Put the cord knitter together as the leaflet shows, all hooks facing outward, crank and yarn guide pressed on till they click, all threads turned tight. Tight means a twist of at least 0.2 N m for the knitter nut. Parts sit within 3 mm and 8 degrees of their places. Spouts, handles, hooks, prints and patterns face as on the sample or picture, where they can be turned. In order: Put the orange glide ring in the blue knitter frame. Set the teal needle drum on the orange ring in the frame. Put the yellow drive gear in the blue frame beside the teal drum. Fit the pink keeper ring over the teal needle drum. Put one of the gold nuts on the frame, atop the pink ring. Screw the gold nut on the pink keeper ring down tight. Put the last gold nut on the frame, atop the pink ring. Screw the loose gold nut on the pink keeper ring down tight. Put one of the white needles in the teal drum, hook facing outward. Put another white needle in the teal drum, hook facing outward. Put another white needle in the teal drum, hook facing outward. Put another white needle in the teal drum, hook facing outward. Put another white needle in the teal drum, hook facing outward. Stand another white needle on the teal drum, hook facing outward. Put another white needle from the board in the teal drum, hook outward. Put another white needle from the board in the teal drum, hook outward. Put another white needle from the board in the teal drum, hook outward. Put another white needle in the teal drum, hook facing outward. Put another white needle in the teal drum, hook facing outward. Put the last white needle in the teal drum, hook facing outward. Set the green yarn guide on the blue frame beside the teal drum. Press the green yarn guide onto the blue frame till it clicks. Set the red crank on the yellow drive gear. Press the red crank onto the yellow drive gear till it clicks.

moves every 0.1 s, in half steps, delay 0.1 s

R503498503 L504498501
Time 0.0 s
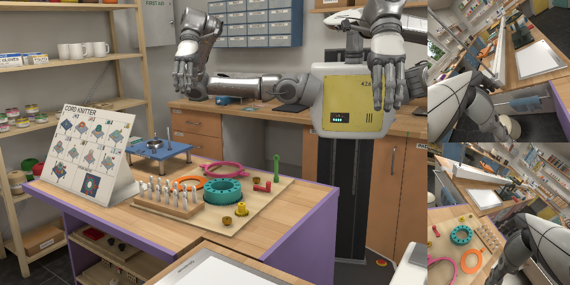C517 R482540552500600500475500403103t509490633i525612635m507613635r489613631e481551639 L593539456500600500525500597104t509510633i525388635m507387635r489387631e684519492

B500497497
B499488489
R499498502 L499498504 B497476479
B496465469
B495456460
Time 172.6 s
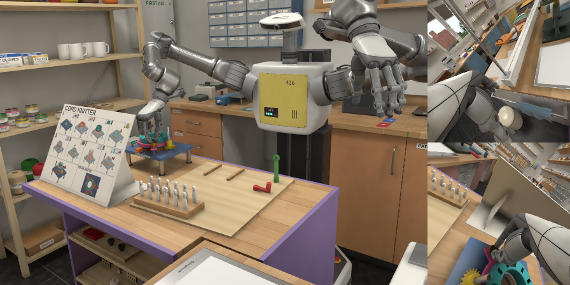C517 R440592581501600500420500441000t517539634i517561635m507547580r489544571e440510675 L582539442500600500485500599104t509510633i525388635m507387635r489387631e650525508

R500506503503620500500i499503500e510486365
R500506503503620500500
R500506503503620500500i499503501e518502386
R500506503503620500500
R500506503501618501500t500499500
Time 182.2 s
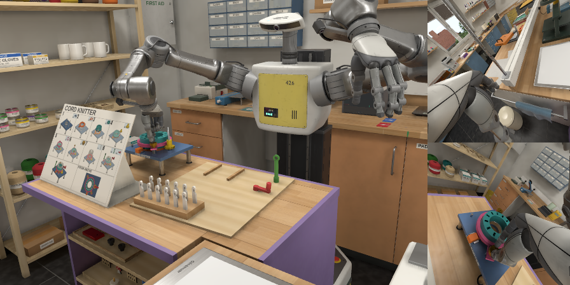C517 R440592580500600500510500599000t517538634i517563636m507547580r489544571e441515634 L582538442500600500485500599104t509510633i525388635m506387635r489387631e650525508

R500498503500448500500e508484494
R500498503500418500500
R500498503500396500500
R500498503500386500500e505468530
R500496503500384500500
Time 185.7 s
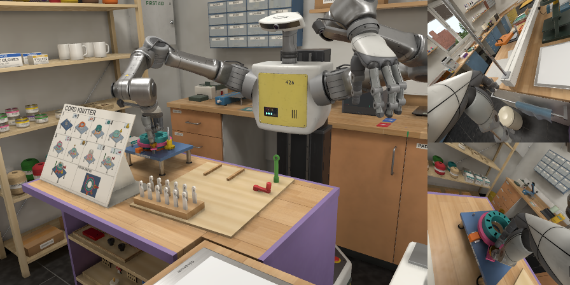C517 R440593581500600500508500600000t517539634i517563636m507547580r489544571e441516634 L582539442500600500485500599104t509510633i525388635m507387635r489387631e650525508

Ri500499500
Rt500500499
hold
R500498503500498500500
R501498501500486500500t500496500i500503500
R501498501500466500500t499493500i499507499e508488491
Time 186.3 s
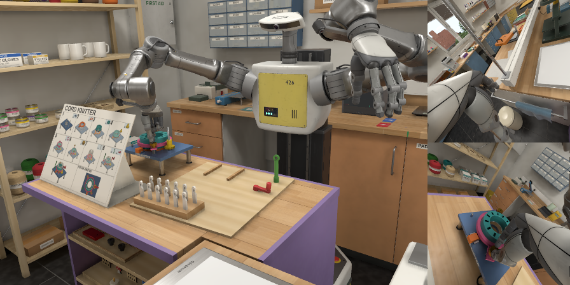C517 R440592581500600500509500600000t517538634i517563636m507547580r489544571e441516634 L582539442500600500485500599104t509510633i525388635m507387635r489387631e650524508

R500498503500438500500t498491500i499510499
R502498504500412500500t498491500i499510500
R501496501499396501500
R500496503497390500500e506470535
R500496503500390500500t500499500i500501500
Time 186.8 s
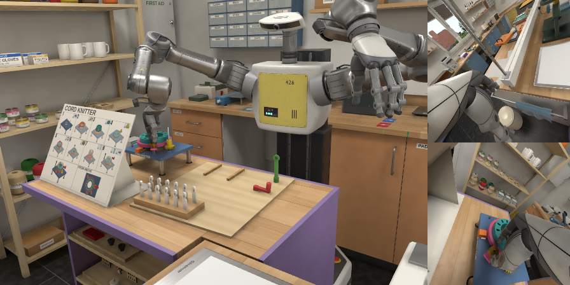C517 R440592581500600500448500585017t515527634i516574635m507547580r489544571e442510637 L582539442500600500485500599104t509510633i525388635m506387635r489387631e650524508

R500498503500390500500
R500498503500390500500
R500498503499390499500e490498594
R500498503499394499500
R500496503497402500500
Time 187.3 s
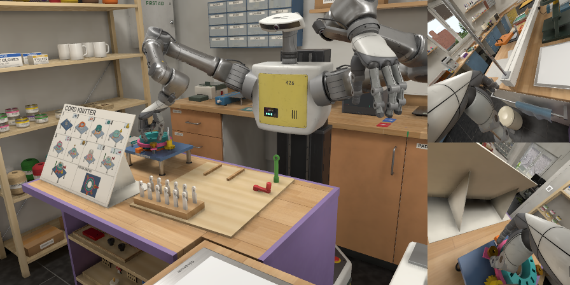C517 R440592581501600501400501498019t515526634i516575635m507547580r489544571e441506657 L582539442500600500485500599104t509510633i525388635m506387635r489387631e650525508

R500498503497426500500
R500498503497452500500
R500498503499478499500
R500498503499494499500
hold
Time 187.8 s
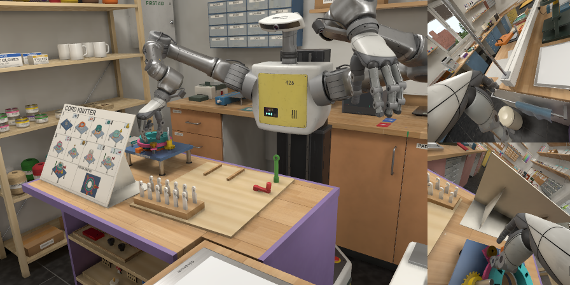C517 R440591581499600501418500442019t515526634i516575635m507547580r489544571e440510675 L582538442500600500485500599104t509510633i525388635m507387635r489387631e650525508

R501500501
hold
R501504501
R501508499499500499500
R501514499
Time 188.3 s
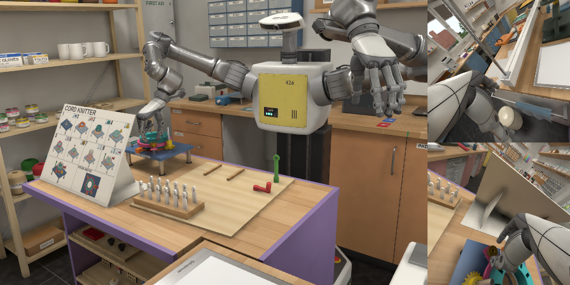C517 R440592581500600500419500442019t515526634i516575635m507547580r489544571e439510675 L582538442500600500485500599104t509510633i525388635m507387635r489387631e650525508

R501518501
R503516503
R501510501
R501504501
hold
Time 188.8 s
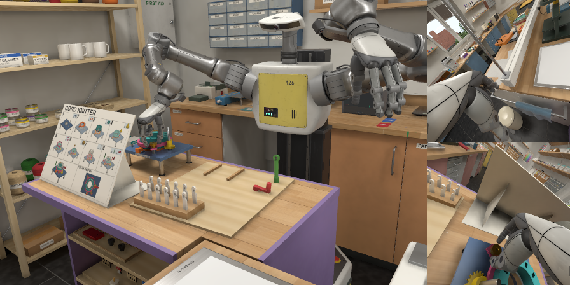C517 R440596580500600500419500442019t514526634i516575635m507547580r489544571e439512674 L582538442500600500485500599104t509510633i525388635m506387635r489387631e650525508

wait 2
Rt501503500i500497500
Rt501505500i500495500
Rt500499500i500495500
Rt500498500i500495500
Ri500495500
